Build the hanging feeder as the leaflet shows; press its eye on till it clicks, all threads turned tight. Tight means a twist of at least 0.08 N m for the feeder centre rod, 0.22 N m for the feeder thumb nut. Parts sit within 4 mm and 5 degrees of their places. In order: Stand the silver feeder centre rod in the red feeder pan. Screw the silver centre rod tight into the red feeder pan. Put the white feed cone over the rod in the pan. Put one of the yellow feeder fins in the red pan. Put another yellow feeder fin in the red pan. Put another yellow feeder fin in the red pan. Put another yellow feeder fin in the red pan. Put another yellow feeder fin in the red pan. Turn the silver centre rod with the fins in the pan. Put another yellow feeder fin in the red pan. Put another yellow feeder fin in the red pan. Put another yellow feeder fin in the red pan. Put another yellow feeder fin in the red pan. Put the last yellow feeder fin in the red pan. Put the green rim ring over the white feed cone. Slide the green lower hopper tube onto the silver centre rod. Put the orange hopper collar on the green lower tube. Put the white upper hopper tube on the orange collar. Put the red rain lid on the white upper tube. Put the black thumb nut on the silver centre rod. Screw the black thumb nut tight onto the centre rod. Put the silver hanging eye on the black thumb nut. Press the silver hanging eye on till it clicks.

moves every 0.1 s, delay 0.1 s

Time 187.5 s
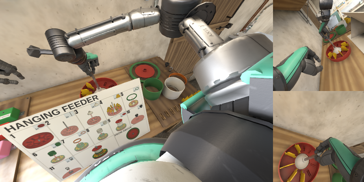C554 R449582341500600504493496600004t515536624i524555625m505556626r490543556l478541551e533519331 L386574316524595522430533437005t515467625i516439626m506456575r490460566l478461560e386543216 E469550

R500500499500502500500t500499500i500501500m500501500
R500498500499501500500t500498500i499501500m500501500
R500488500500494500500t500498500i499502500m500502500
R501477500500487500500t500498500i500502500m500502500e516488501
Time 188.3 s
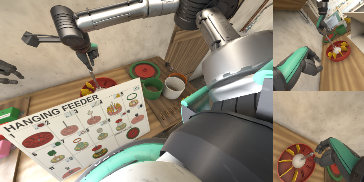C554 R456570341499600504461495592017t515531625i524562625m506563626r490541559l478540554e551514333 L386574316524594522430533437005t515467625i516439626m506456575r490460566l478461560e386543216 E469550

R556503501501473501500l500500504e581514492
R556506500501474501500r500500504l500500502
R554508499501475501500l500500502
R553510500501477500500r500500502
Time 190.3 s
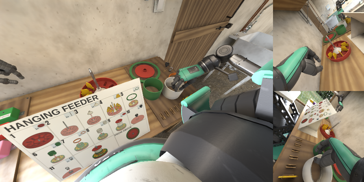C554 R569598327488599498404488476016t515531625i524562626m506562626r490540566l478539559e623550260 L386574316524595522430533437005t515467625i516439626m506456575r490460566l478461560e386543216 E469550

R543516488499481499500
R535517490499484499500
R523516494499488498500
R512513497499492498500
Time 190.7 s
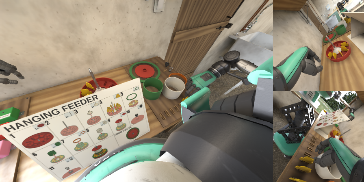C554 R584605323488599496412487455016t515531625i524562626m506562626r490540566l478539559e623549260 L386574316524595522430533437005t515467625i516439626m506456575r490460566l478461560e386543216 E469550

R505508499
hold
hold
hold
hold
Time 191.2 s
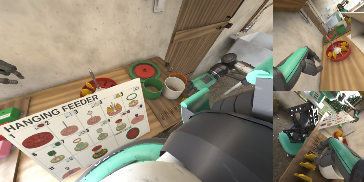C554 R585607323489599494413488452016t515531625i524562626m506562626r490540566l478539559e624548261 L386574316524595522430533437005t515467625i516439626m506456575r490460566l478461560e386543216 E469550

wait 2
R499505500
R498511501500499500500
R499513501
R500511500
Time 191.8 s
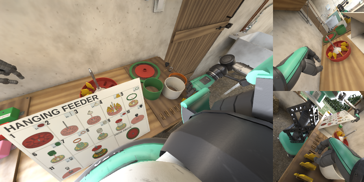C554 R584610323490599494413488452016t515531625i524562626m506562626r490540566l478539559e624548263 L386574316524595522430533437005t515467625i516439626m506456575r490460566l478461560e386543216 E469550

R500507500
Re499505499
hold
hold
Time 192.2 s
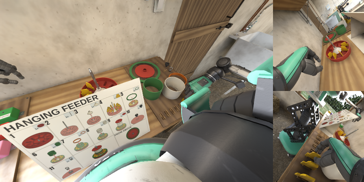C554 R584613323489599494413488452016t515531625i524562626m506562626r490540566l478539559e623550262 L386573316524595522430533437005t515467625i516439626m506456575r490460566l478461560e386543216 E469550

R500500500t500503500i500497500m500497500
R500501500t500506500i500494500m500494500
Ri500494500
R500501500t500505500i500494500m500494500
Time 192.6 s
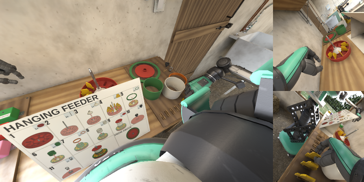C554 R584613323489599494413488452009t515534625i524558626m506558626r490540566l478539559e623550262 L386573316524595522430533437005t515467625i516439626m506456575r490460566l478461560e386543216 E469550

R500501500t500505500i500494500m500494500
R500501500t500505500i500494500m500494500
R500501500t500504499i499497499m500498499
R500500500t501512495i498494497m499495496r500500498l501500499
